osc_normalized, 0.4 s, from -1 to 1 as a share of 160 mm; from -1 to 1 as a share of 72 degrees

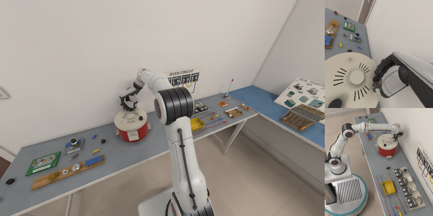R 716 98 176, 0 -1 -100, 55 83 -1, 33, tips 21 40 176, 34 93 178, 8 94 178, -14 57 94, -30 55 84. Camera 22 123 682, 73 -30 -61, -38 -92 0

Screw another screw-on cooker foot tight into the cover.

[0.005, -0.004, 0.006, 0.002, 0.004, 0.402, 0.63, -0.001, 0.022, 0.000, 0.000, -0.037, 0.000, 0.006, -0.030, 0.000, 0.000, 0.000, 0.000, 0.000, 0.000, 0.000]
